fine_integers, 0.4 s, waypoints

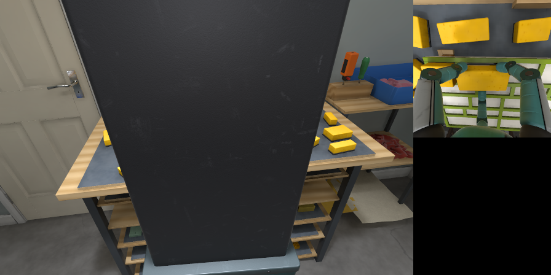R 520 1 968, 10 5 -99, -45 -89 -9, 67, tips 0 -41 152, 34 20 152, -40 23 153. Base. Camera -343 12 1404, 83 -1 -55, -5 -100 -5
52007,123,96844,-29818,7087,-1254,6748,0,-4051,15198,3383,1953,15172,-4032,2328,15250,0,0,0

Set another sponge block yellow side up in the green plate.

51851,302,96469,-30153,7138,-1423,5298,0,-3776,15138,2993,1759,15174,-3215,1818,15141,1,0,0
